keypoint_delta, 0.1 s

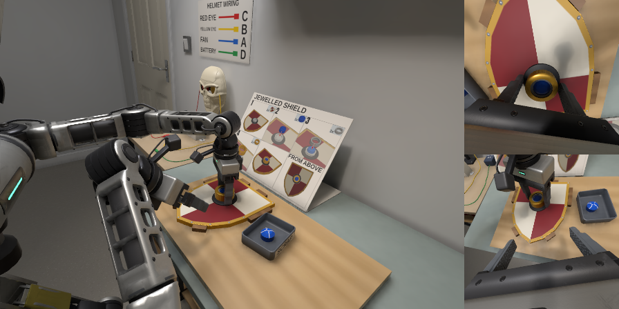R -101 336 472, 38 72 59, 85 0 -53, 108. L -9 417 616, 0 100 0, -27 0 96, 70. Base. Camera 471, 1 43 90, 100 -3 0

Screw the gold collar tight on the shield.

R500500500 L500500500463500479536500520 B500500500
